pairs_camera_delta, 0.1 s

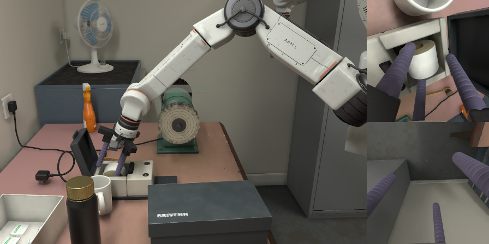R 457 -326 1681, 0 94 34, -67 25 -70, 116. L -228 147 1123, -38 88 30, -92 -34 -17, 66. Camera 605, 0 -94 -34

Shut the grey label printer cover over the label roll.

R: position x=+0 y=+0 z=+0 rotation rx=+0.0 ry=+0.0 rz=+0.1 | L: position x=+1 y=-4 z=-1 rotation rx=+0.0 ry=+0.0 rz=+0.1
